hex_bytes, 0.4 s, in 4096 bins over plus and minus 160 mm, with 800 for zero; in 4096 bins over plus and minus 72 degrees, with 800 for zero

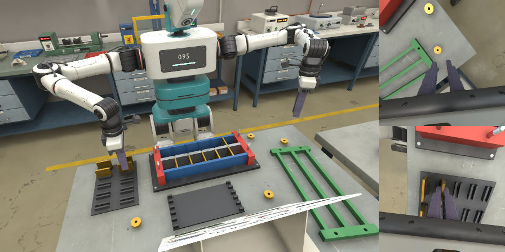R -278 594 569, 0 100 0, 24 -1 -97, 5. L 424 481 736, 0 100 0, 34 0 94, 23. Base. Camera 1464, -3 59 81, 100 4 0

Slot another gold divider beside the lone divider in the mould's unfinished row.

9457FB502804801751FF5800800800800800800D15800800800
